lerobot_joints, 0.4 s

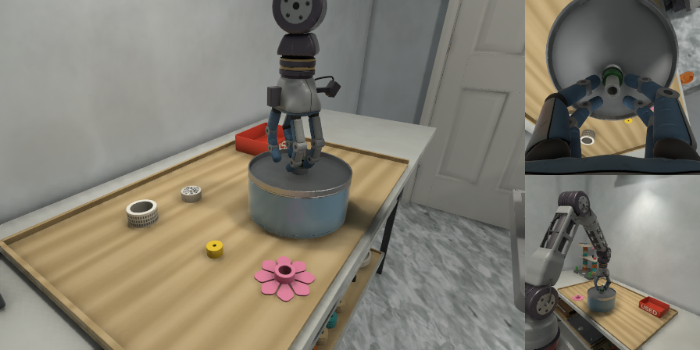R joints -18 24 113 0 43 -134, 768 156 132, 0 0 -100, -88 47 0, 33, tips 19 -25 146, 18 25 146, -18 24 146, -18 -24 147. Torso joints 361. Base. Camera 509 640 362, 50 -75 -44, -83 -56 1
{"j1.pos": -18.4, "j2.pos": 24.2, "j3.pos": 113.1, "j4.pos": 0.1, "j5.pos": 42.9, "j6.pos": -133.7, "grip.pos": 26, "thumb_x.pos": 18.5, "thumb_y.pos": -24.6, "thumb_z.pos": 146.4, "index_x.pos": 18.4, "index_y.pos": 24.8, "index_z.pos": 146.4, "middle_x.pos": -18.4, "middle_y.pos": 23.6, "middle_z.pos": 146.3, "ring_x.pos": -18.4, "ring_y.pos": -23.5, "ring_z.pos": 146.5, "t1.pos": 361.3, "forward.pos": 0.0, "left.pos": 0.0, "turn_left.pos": 0.0}

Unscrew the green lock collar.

{"j1.pos": -16.4, "j2.pos": 24.7, "j3.pos": 112.2, "j4.pos": 0.3, "j5.pos": 43.7, "j6.pos": -80.7, "grip.pos": 26, "thumb_x.pos": 19.0, "thumb_y.pos": -24.5, "thumb_z.pos": 146.3, "index_x.pos": 18.4, "index_y.pos": 24.8, "index_z.pos": 146.4, "middle_x.pos": -18.4, "middle_y.pos": 23.7, "middle_z.pos": 146.3, "ring_x.pos": -18.4, "ring_y.pos": -23.6, "ring_z.pos": 146.5, "t1.pos": 361.3, "forward.pos": 0.0, "left.pos": 0.0, "turn_left.pos": 0.0}
